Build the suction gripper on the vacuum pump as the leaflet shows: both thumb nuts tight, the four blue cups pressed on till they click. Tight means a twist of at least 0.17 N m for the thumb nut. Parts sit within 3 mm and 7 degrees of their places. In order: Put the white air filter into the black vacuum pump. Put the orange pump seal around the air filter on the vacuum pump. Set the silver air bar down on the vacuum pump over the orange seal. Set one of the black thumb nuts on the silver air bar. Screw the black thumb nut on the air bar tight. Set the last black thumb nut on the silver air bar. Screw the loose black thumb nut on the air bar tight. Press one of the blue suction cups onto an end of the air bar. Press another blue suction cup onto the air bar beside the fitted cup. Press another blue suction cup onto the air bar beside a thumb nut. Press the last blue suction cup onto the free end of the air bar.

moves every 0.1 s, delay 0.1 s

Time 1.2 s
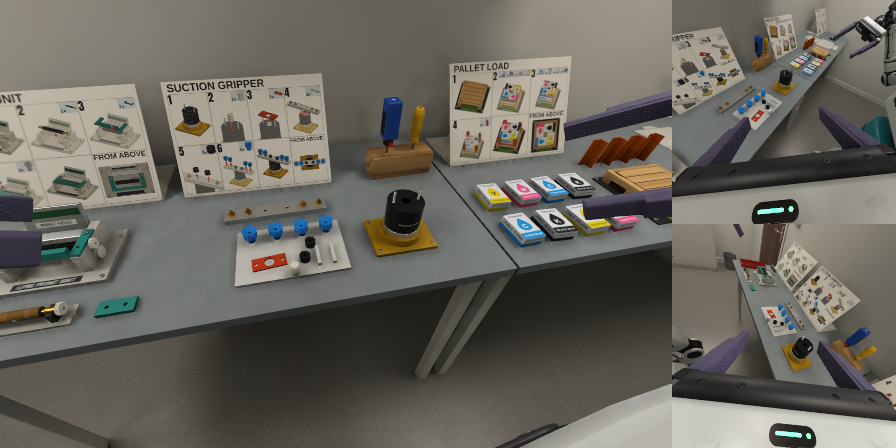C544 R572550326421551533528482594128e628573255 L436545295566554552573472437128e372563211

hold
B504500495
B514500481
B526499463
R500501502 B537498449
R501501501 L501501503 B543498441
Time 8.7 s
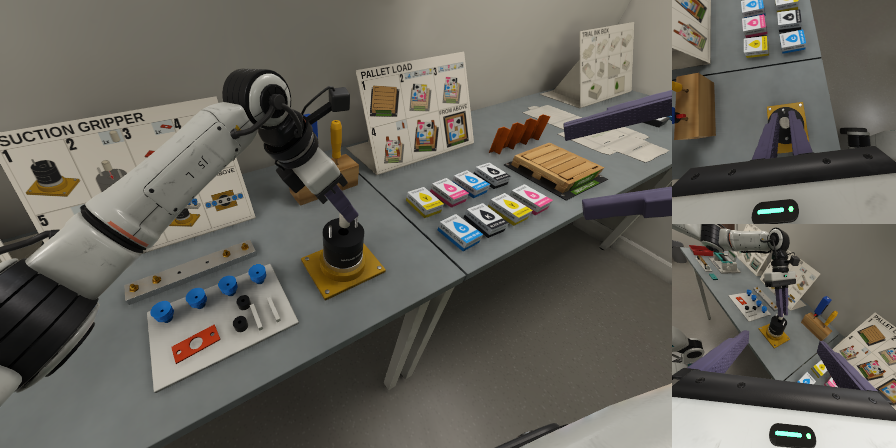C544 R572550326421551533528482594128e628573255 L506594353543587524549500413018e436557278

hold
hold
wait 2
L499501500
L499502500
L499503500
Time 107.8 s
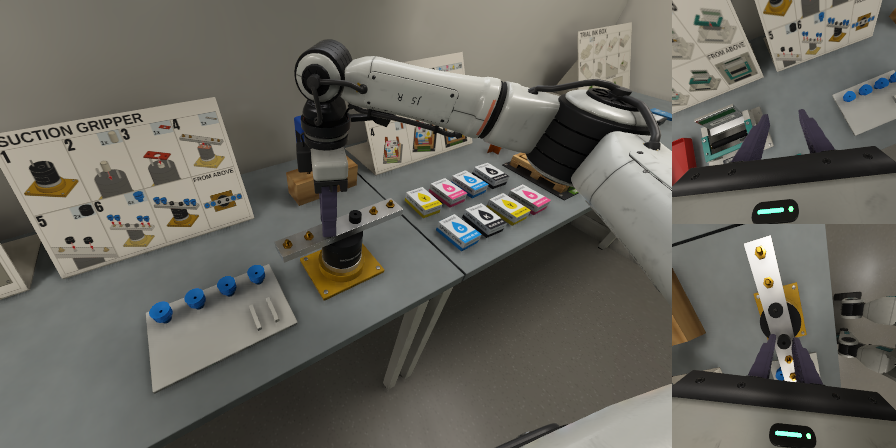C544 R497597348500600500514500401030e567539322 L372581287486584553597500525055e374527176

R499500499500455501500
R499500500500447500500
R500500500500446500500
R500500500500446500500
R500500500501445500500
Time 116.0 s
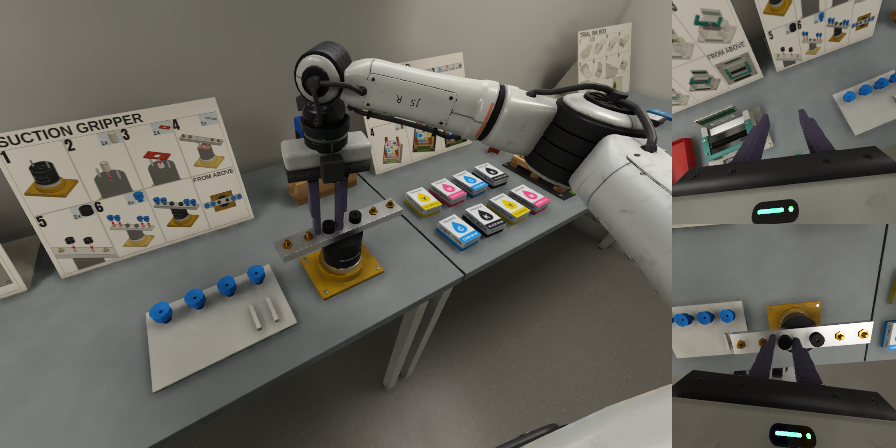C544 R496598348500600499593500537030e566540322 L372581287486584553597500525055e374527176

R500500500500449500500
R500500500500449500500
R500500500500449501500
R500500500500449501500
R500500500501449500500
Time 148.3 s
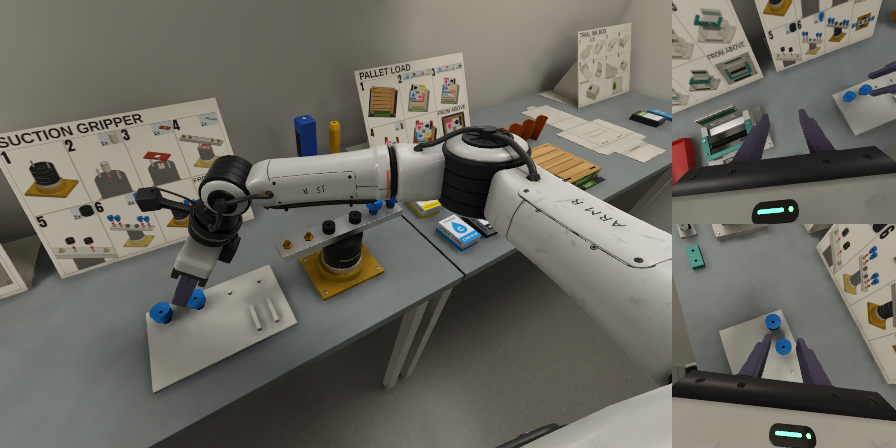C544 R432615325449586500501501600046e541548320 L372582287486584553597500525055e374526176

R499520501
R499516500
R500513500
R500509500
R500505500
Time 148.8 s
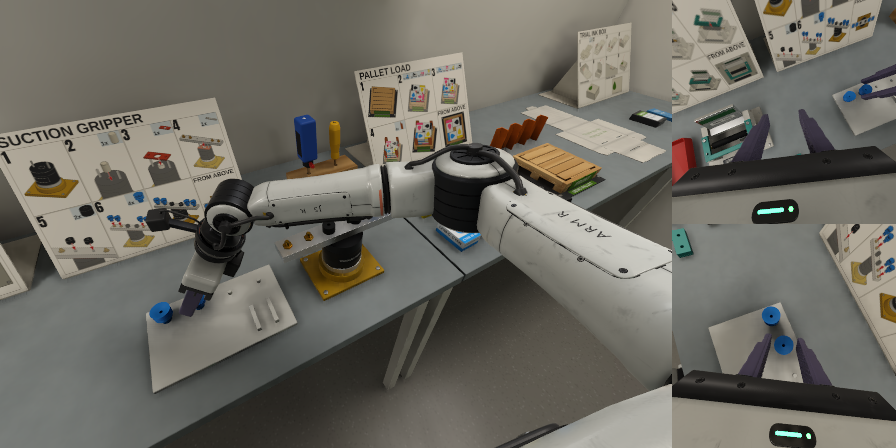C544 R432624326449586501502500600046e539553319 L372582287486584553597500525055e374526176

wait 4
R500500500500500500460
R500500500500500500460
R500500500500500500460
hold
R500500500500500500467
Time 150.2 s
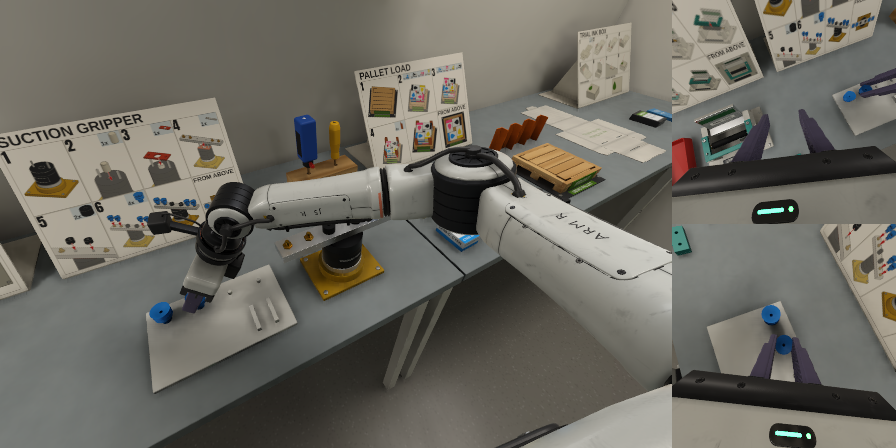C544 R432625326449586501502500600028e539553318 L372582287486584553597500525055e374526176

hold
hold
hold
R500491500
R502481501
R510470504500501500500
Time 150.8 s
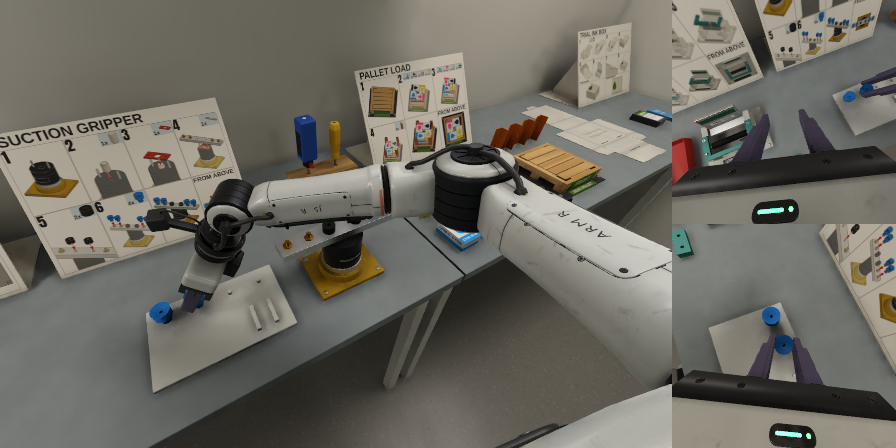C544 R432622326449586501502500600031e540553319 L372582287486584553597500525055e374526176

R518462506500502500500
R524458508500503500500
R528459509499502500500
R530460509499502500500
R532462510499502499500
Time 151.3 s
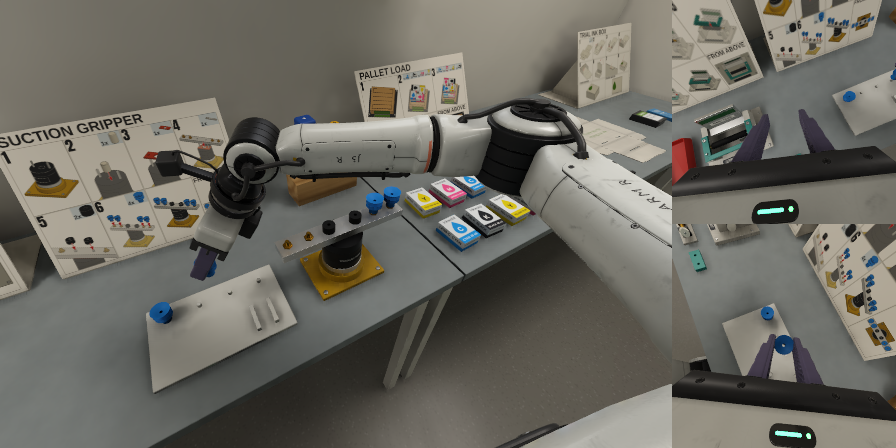C544 R444601330449586503506500600031e551542322 L372582287486584553597500525055e374526176

R534464511500502499500
R536467511500502500500
R540474513500503500500e538485495
R544481514499503499500e539490493
R547489515499502499500e540498491
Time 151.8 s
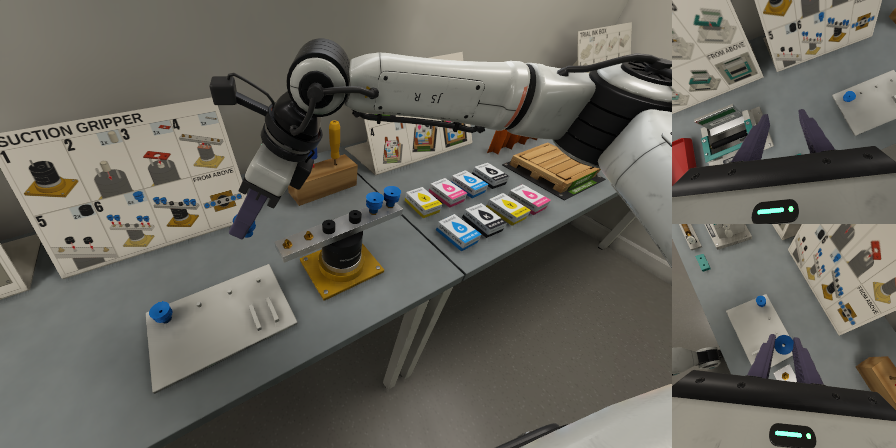C544 R464583336449586507511499599031e570532321 L372581287486584553597500525055e374526176

R547497515500502500500
R541508513500502500500
R532516510499502499500
R518518506
R506515502
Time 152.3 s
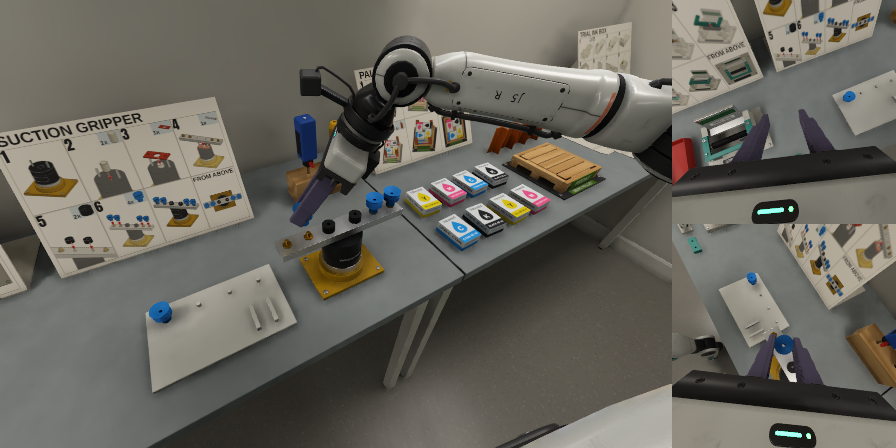C544 R486586343449586507515500599031e590535316 L372581287486584553597500525055e374526176

R501509500
hold
hold
R499500500
hold
hold
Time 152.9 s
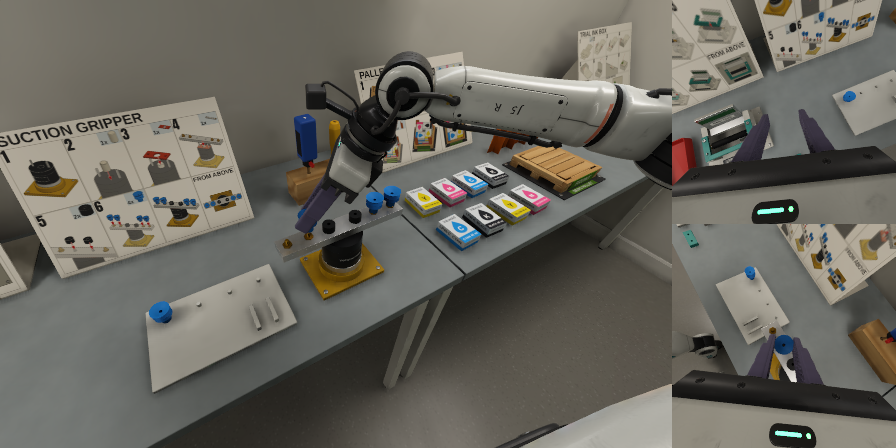C544 R486589343450586507515500599031e591536315 L372581287486584553597500525055e374526176

hold
R500501500
R499502500
R499504500
R500505500
R500505500
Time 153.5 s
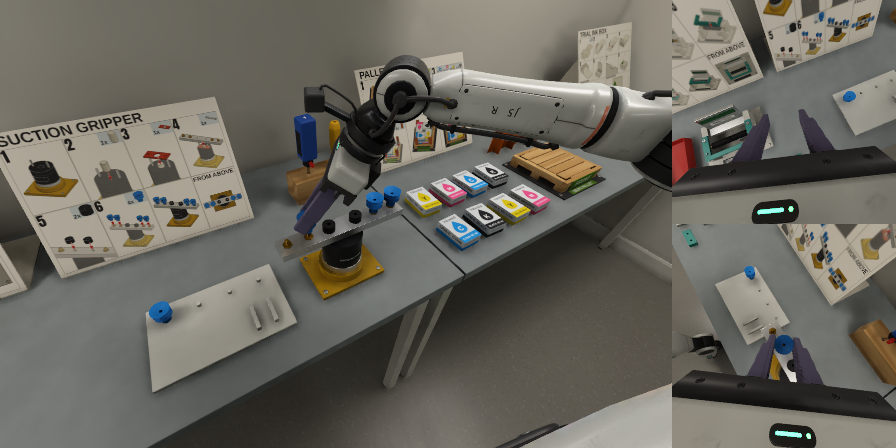C544 R486590343450586507515500599031e591537316 L372581287486584553597500525055e374526176

R500505500
R500505500
R500506500
R499507500
R500505500
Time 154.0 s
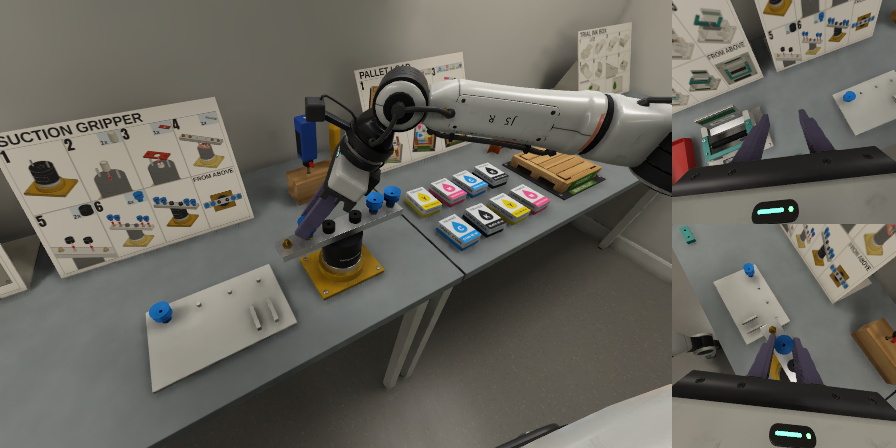C544 R486593343450586507515500599031e591538315 L372581287486584553597500525055e374526176

R500506500
R500509500500500500500
R500511500
R500513500
R500514500
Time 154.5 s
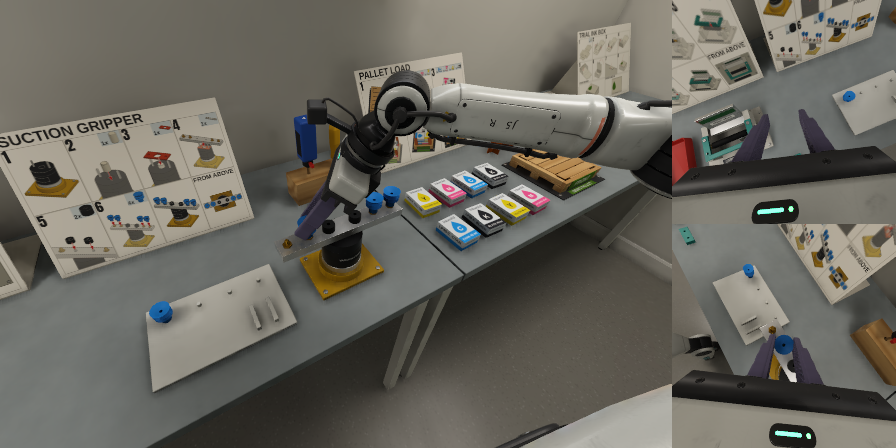C544 R486593344449585508515499599031e592539316 L372581287486584553597500525055e374527177

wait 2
R500510500
R499506500
R499502500
R499499500
R499498500
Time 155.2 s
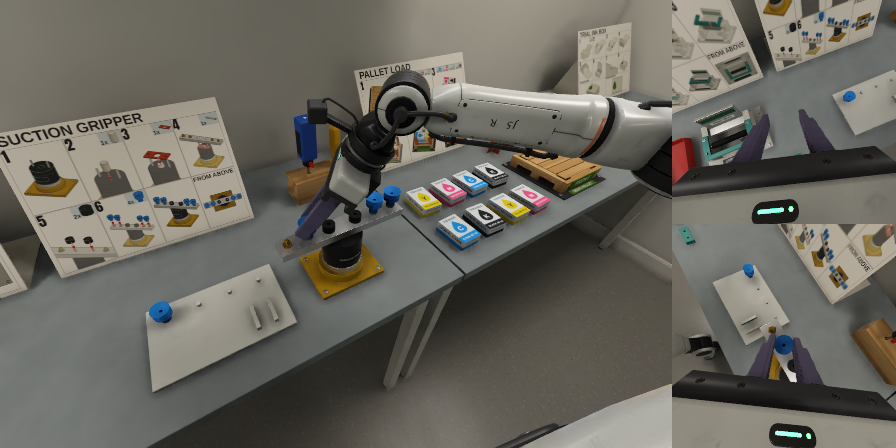C544 R486593344449586508515500599031e592539315 L372581287486584553597500525055e374526176

hold
hold
R499498500500500500515
hold
hold
hold
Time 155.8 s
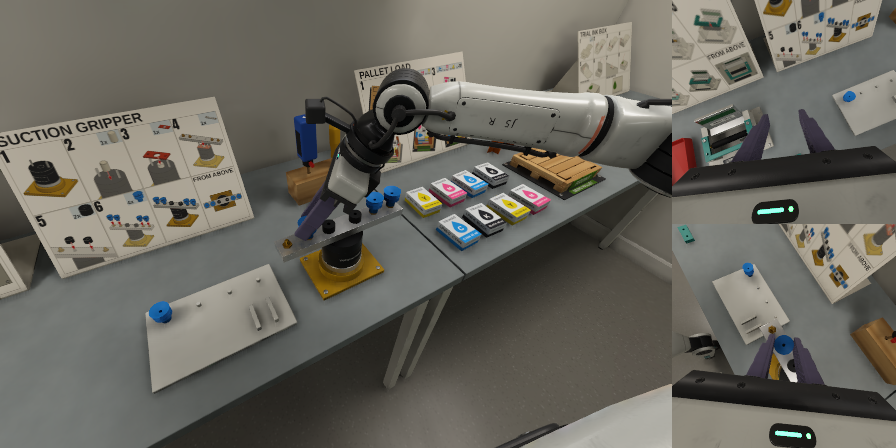C544 R486593343449586508515499599044e591538315 L372581287486584553597500525055e374526176

hold
hold
R500492500
R498484499
R487483495500498500500
R474489491500497500500e479490508
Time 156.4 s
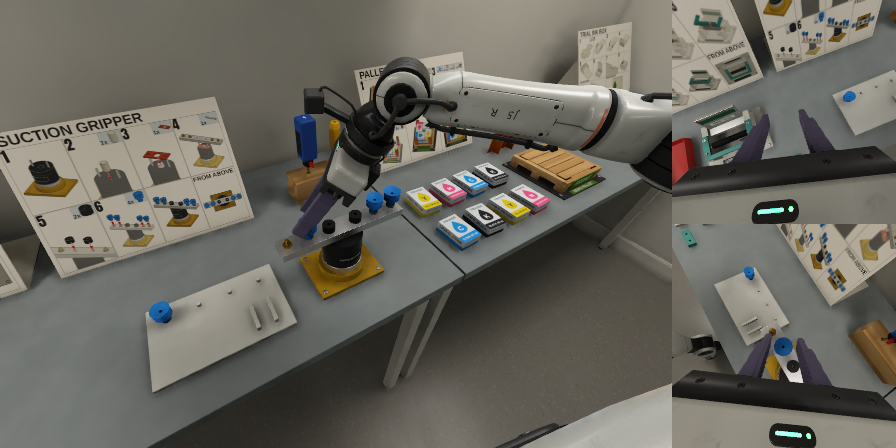C544 R485589343450586508515500599046e591537316 L372581287486584553597500525055e374526176

R462500486500496500500
R455511483500495500500 L499500500
R453517483500495500500
R453518483500495501500
R453518482500495501500
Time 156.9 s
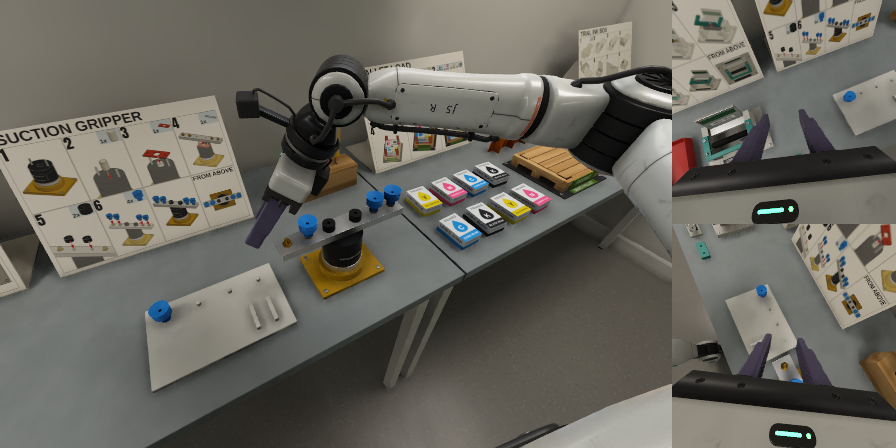C544 R465590336450586504507500600046e573535321 L372580287486584553597500525055e374527176

R453518482500495501500
R453518483500495501500
R453518483500495501500
R453519483500495501500
R454520483501495501500
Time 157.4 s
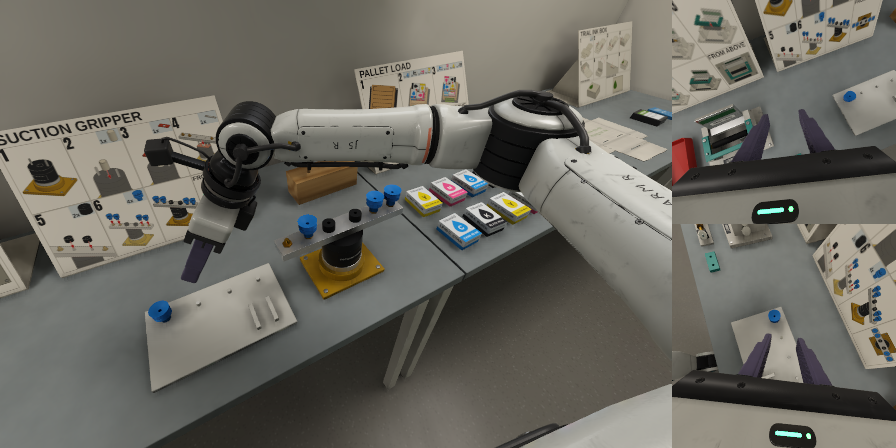C544 R438600325449586498497501600046e548541322 L372580286486584553597500525055e374527176

R459522485501495501500
R467523488500496501500
R480521494500498501500
R493517498
R500510500
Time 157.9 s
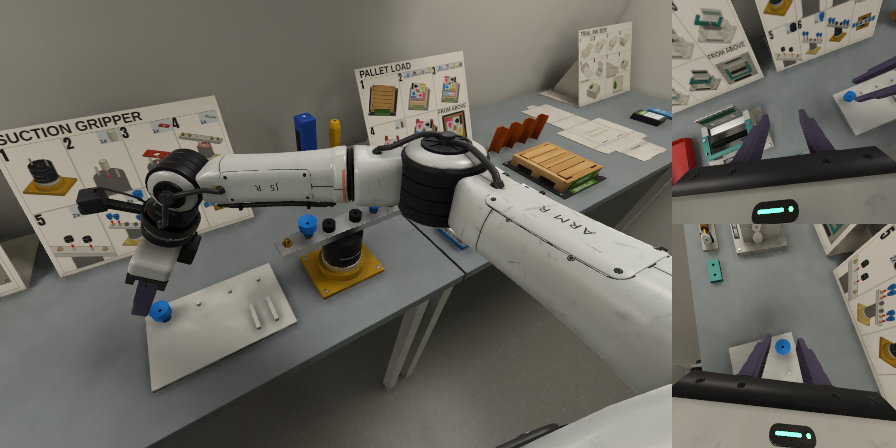C544 R419612318449586493489501599046e528548315 L372580286486584553597500525055e374527176

hold
hold
hold
hold
R500508501
R500516502
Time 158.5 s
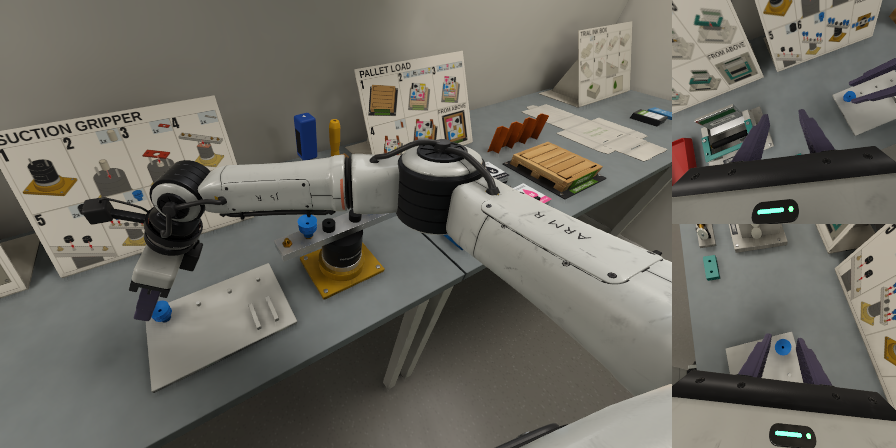C544 R419614318448585494489501599046e528550315 L372580287486584553597500525055e374526176

R500518501501499500500
R499515500
R500512500
R500509500
R500505500
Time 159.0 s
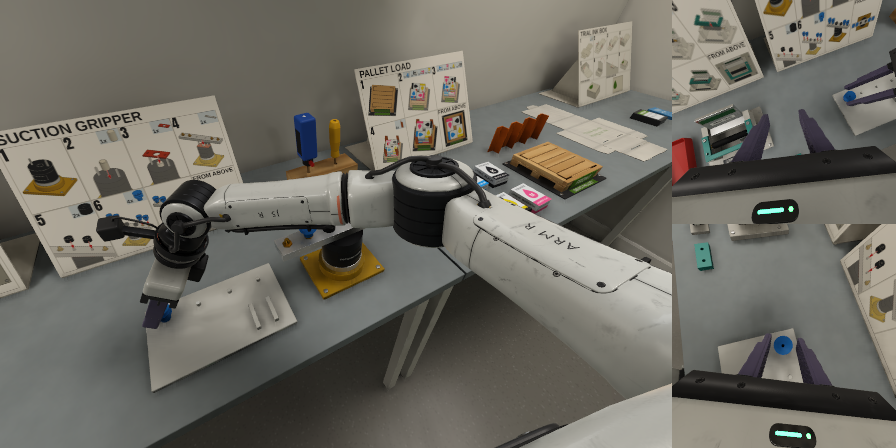C544 R418622318448585494488500599046e527554314 L372580287486584553597500525055e374526176

hold
hold
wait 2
R500500501500500500460
R500500501500500500460
R500500500500500500460
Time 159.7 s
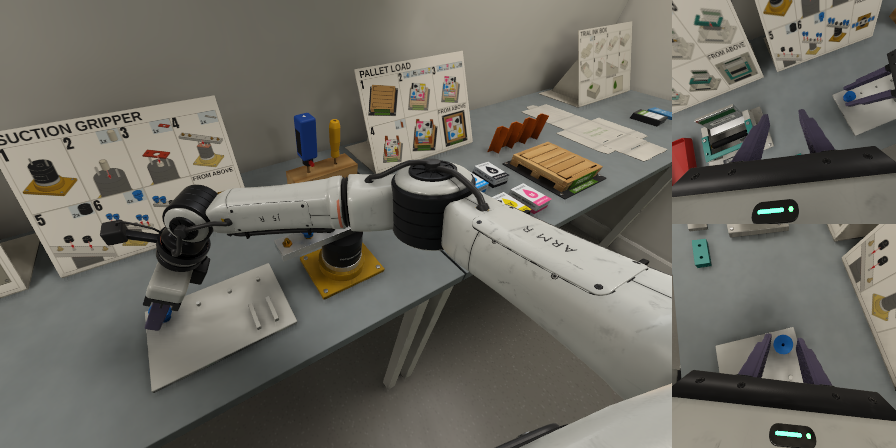C544 R418624319448585494488500599046e527555314 L372580287486584553597500525055e374526176

hold
hold
R500500500500500500490
R500500500500500500490
R500500501500500500490
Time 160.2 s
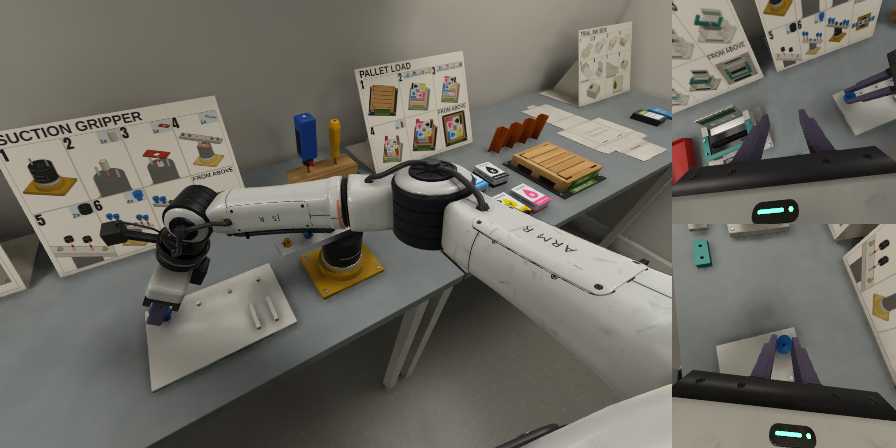C544 R418624318448585494488500599026e527555314 L372580287486584553597500525055e374526176

R500500501500500500490
R500500500500500500490
hold
hold
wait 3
R500492500
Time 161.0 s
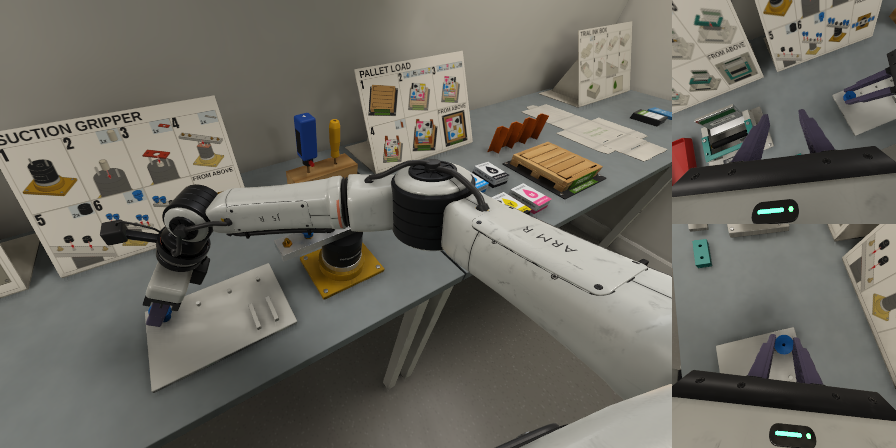C544 R418624318448585494488500599031e527555314 L372580287486584553597500525055e374526176

R502482501
R513474504500501500500
R525470508500502500500e526480513
R533470511500502500500e534478514
R538473512499502500500
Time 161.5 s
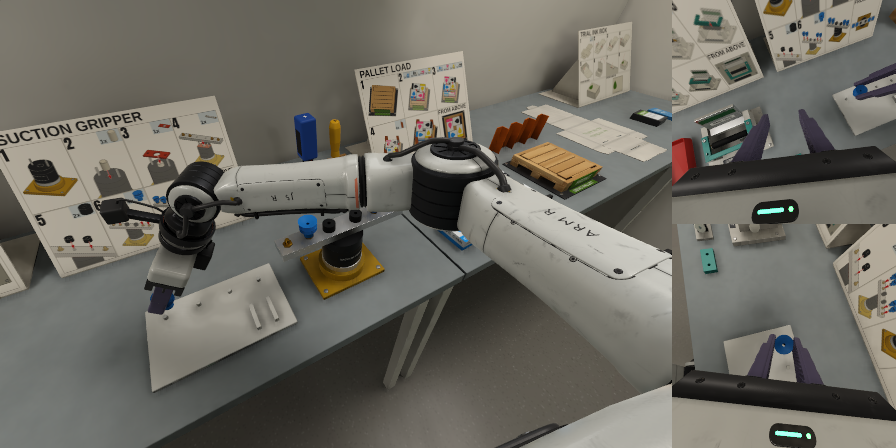C544 R424614320448585495490499599031e534549317 L372581287486584553597500525055e374526176

R540475512499503499500
R540475513499503499500
R541476513499502499500
R541476513499502500500
R541476513500502500500
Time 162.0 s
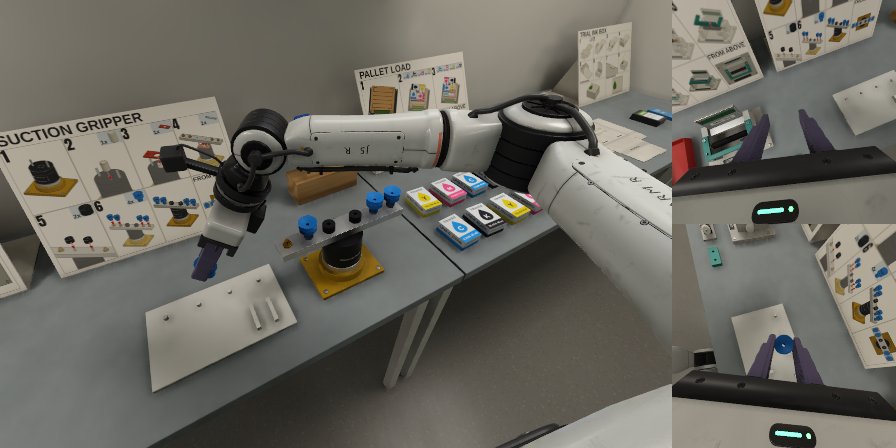C544 R446599328448585498495500600031e556540322 L372581287486584553597500525055e374526176

R541476513500502499500
R541476514499502499500
R540479514499502499500
R537487512500502499500
R531497509500502500500
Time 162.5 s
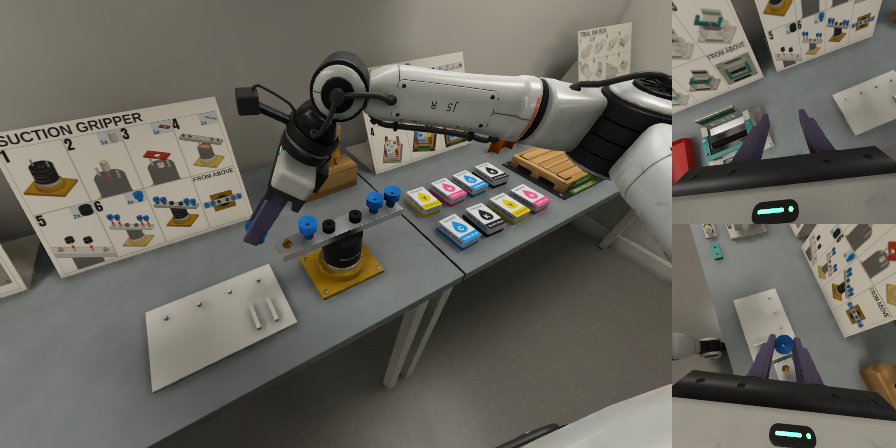C544 R468586335448585500499500600031e577536320 L372581287486584553597500525055e374526176

R518506506
R505512502
R500509501
hold
R500500500
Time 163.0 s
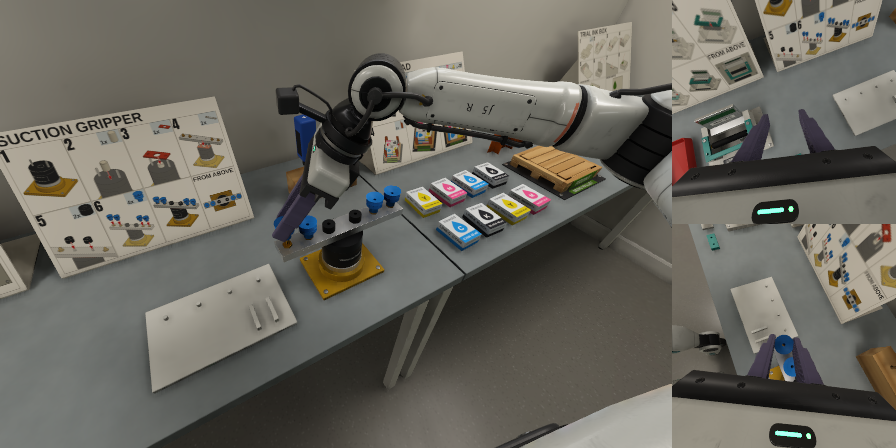C544 R477588338448585501501500600031e585537318 L372581286486584553597500525055e374526176

hold
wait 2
R499502500
R499504500
R500505500
R500505500
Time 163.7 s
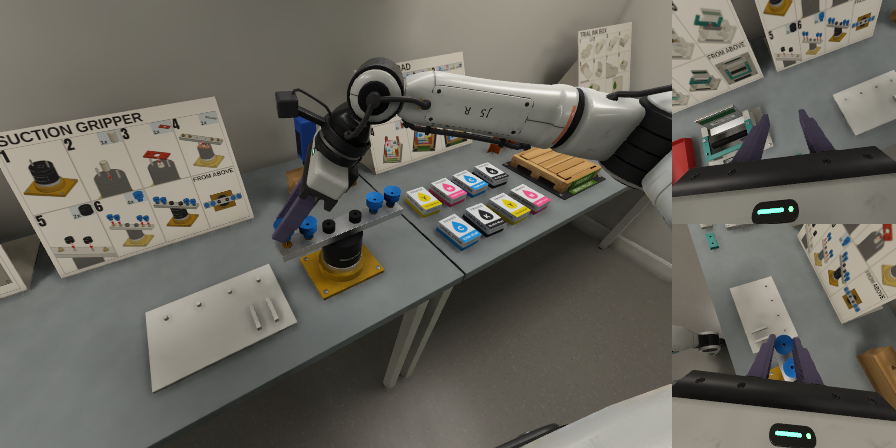C544 R477590338448585501501500600031e584538318 L372581286486584553597500525055e374526176

R500505500
R500505500
R500506500
R500508500
R500506500
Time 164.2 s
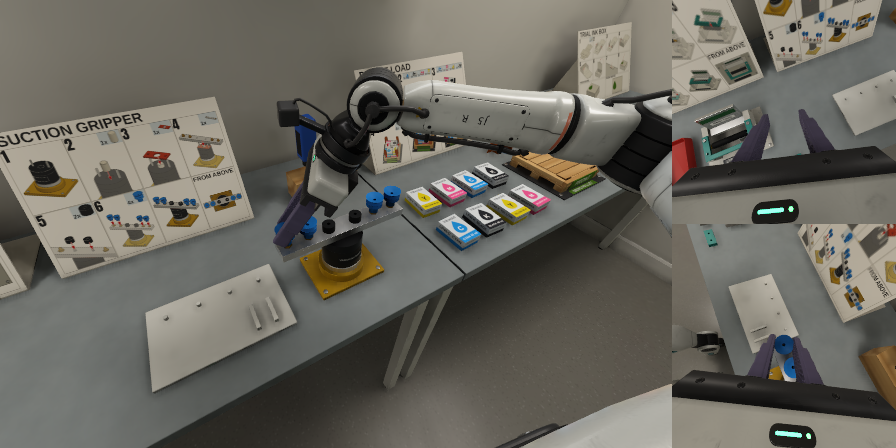C544 R477593338448585501501500600031e585539318 L372581287486584553597500525055e374526176

R500506500
R500508500e499498501
R500510500e499500500
R500513500
R500514500
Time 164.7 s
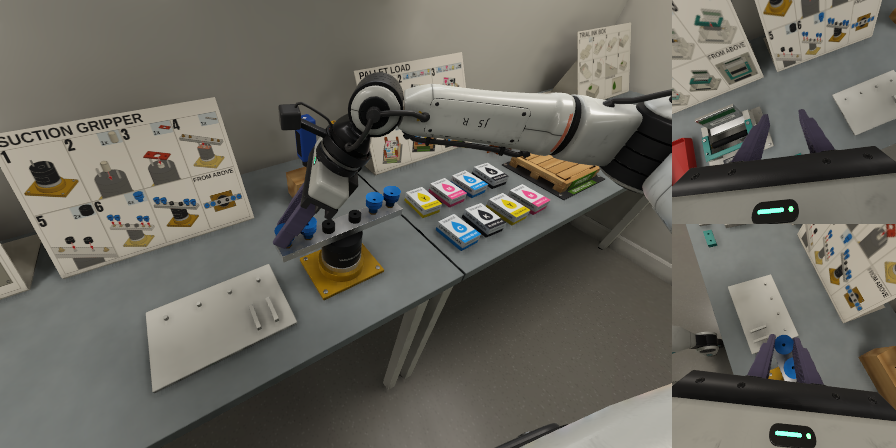C544 R476593338447585501501499600031e585539318 L372581287486584553597500525055e374527176

hold
hold
R500509500
R500506500
R500502500
R500499500
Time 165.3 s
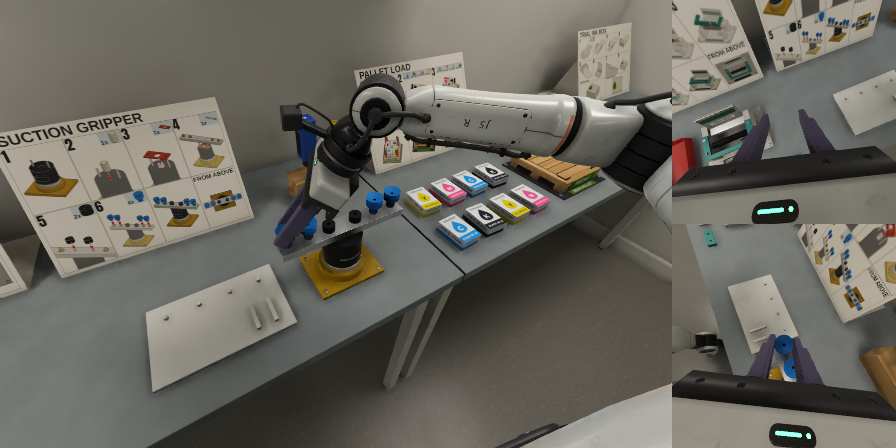C544 R477593338447585501501499600031e585539318 L372581287486584553597500525055e374526176

R499498500
hold
hold
hold
R500500500500500500500
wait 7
R500500500500500500515
hold
hold
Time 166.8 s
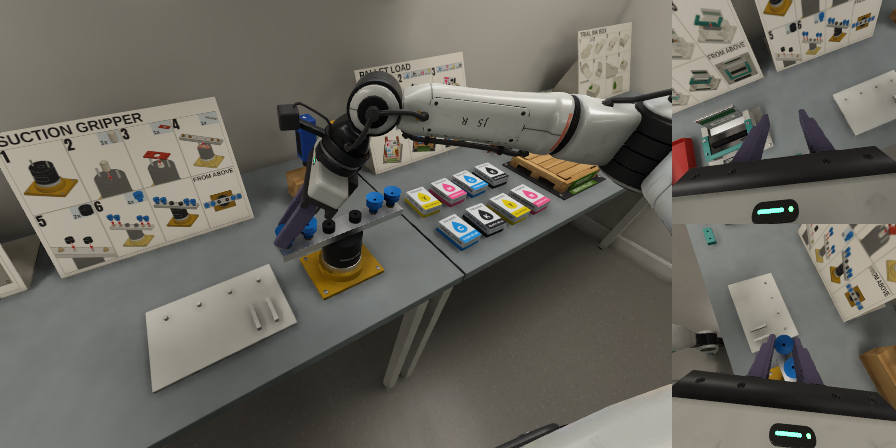C544 R477593338448585501501499600031e585539318 L372581287486584553597500525055e374526176

hold
hold
hold
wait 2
R500491500
R501481500499501500500
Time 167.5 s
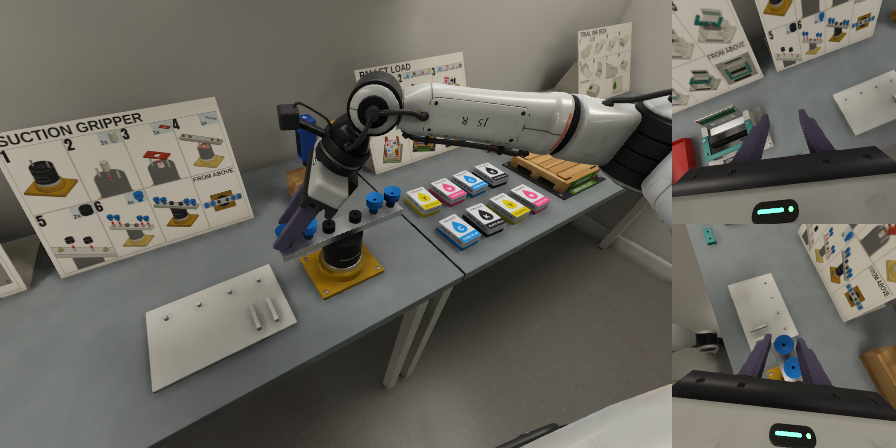C544 R477593338448585501501499600046e585539318 L372581287486584553597500525055e374526176

R510474501499505500500
R523472502500509500500
R536475503500512499500
R546480503499514499500
R550483503499515499500
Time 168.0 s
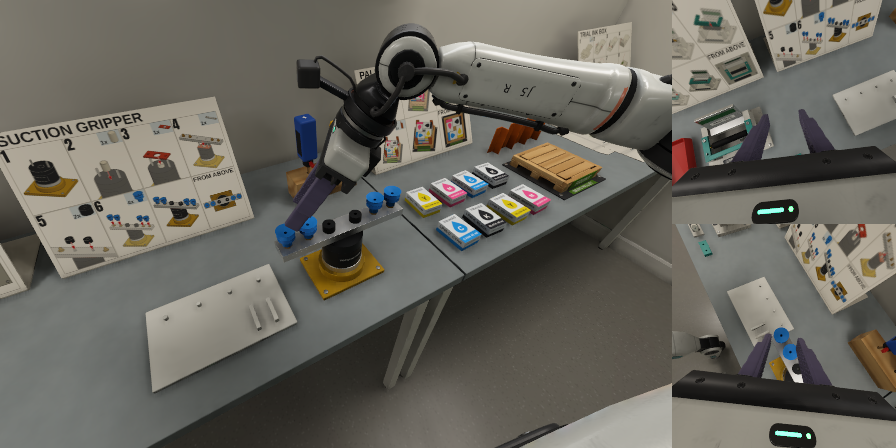C544 R486580339449586508514500599046e593533315 L372581287486584553597500525055e374526176

R551485503499515499500
R551486503499516499500
R551487504499516499500
R551486504500515499500
R551486503499515499500
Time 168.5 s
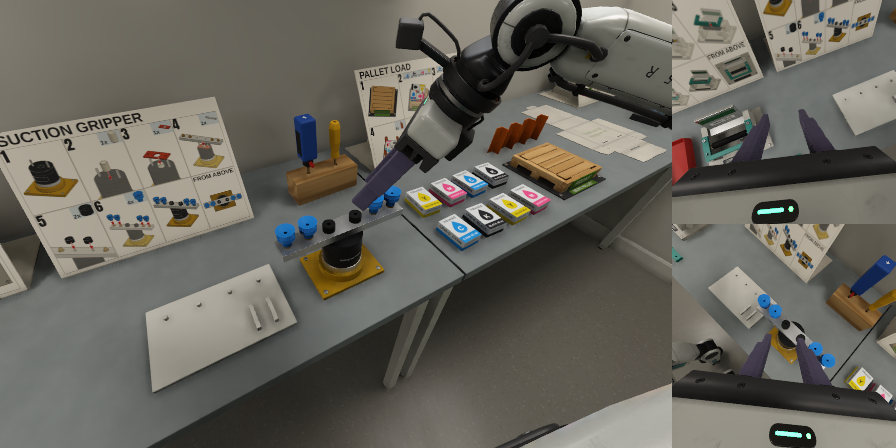C544 R514571341454586521543500590046e613532300 L372581287486584553597500525055e374526176

R548487503499514499500
R543489503499513499500
R532491502499510499500
R520494501500506499500
R509498501500503499500
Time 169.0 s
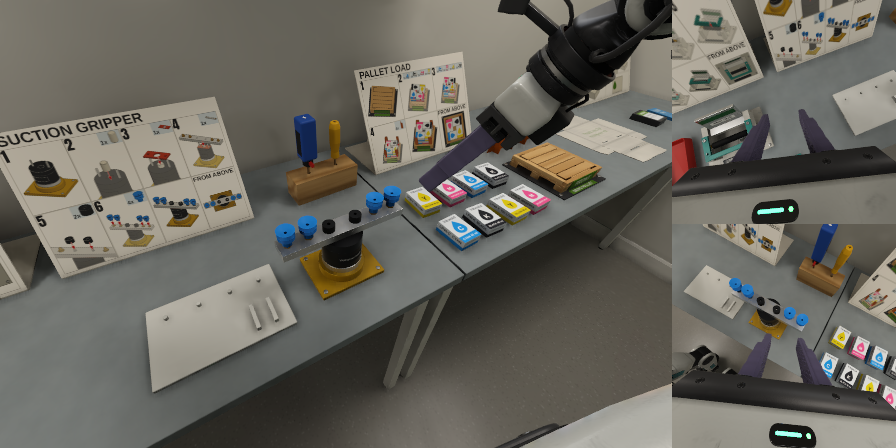C544 R539564342461587531564501577046e625534286 L372581287486584553597500525055e374526176

hold
hold
R500500500
hold
hold
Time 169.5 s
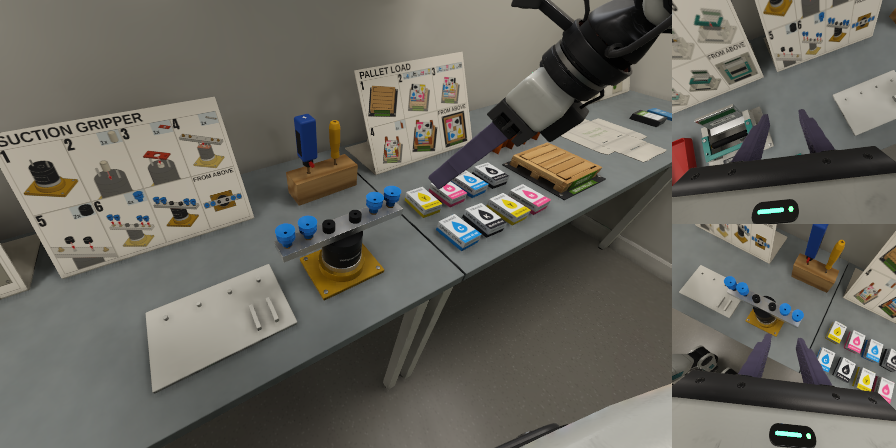C544 R541564343463587532566500575046e626534285 L372581287486584553597500525055e374526176

hold
hold
hold
hold
hold
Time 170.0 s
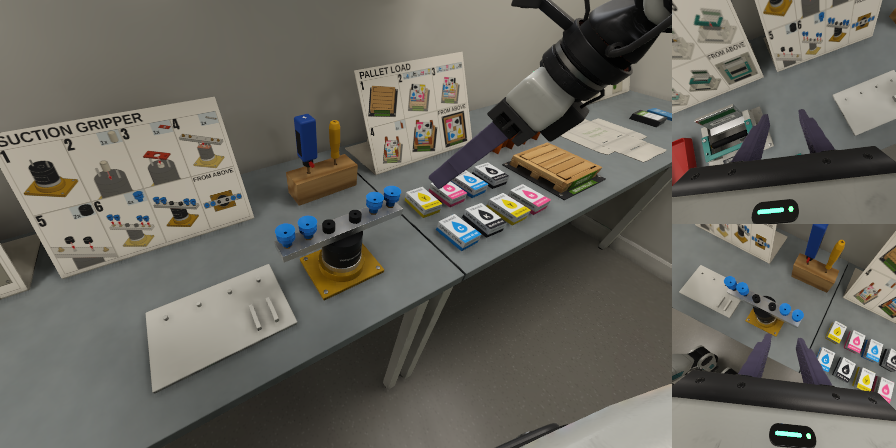C544 R541564343463587532566500575046e626534285 L372581287486584553597500525055e374526176

done
